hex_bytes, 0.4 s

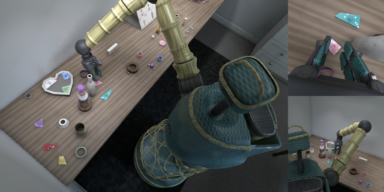R -137 1059 687, 27 95 -18, -57 1 -82, 33. Base. Camera 1154, 15 87 47, 99 -17 0

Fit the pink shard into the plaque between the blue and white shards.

7E67F38F2800800800B36800800800
